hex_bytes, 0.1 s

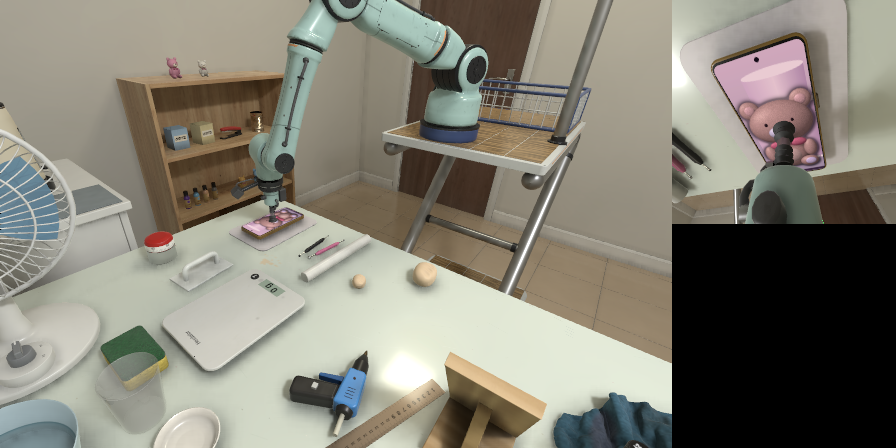R -169 447 825, -1 100 0, -74 0 67, 0. Camera 471, 1 48 88, 100 -2 0

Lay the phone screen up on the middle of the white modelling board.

7FF80481C800800800FFF
